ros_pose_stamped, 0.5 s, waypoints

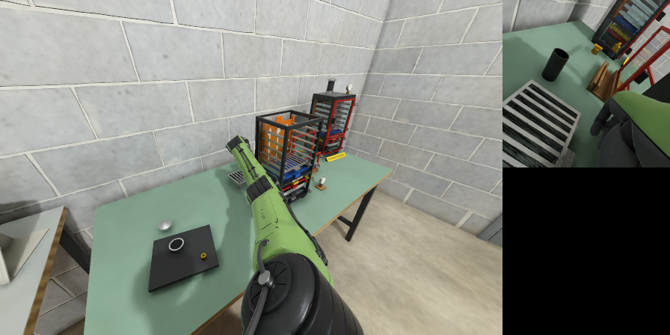R 382 -756 795, -2 1 -100, -46 -89 0, 29, tips 16 16 107, 16 77 108, 7 44 74, -10 40 66. Base. Head -65 31. Camera 88 -82 1277, 36 -78 -52, -91 -42 0
pose: {position: {x: 0.3819, y: -0.7555, z: 0.7949}, orientation: {x: -0.971, y: 0.238, z: 0.011, w: 0.001}}
gripper: {position: 0.0293}
thumb: {thumb_x: 0.0161, thumb_y: 0.0163, thumb_z: 0.1068}
index: {index_x: 0.0160, index_y: 0.0774, index_z: 0.1077}
middle: {middle_x: 0.0065, middle_y: 0.0438, middle_z: 0.0739}
ring: {ring_x: -0.0102, ring_y: 0.0404, ring_z: 0.0660}
base: {forward: 0.0000, left: 0.0000, turn_left: 0.000}
head: {pan: -1.137, tilt: 0.541}

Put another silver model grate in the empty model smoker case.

pose: {position: {x: 0.3868, y: -0.7577, z: 0.7482}, orientation: {x: -0.974, y: 0.227, z: 0.011, w: -0.001}}
gripper: {position: 0.0296}
thumb: {thumb_x: 0.0160, thumb_y: 0.0163, thumb_z: 0.1066}
index: {index_x: 0.0160, index_y: 0.0773, index_z: 0.1078}
middle: {middle_x: 0.0065, middle_y: 0.0439, middle_z: 0.0737}
ring: {ring_x: -0.0102, ring_y: 0.0405, ring_z: 0.0660}
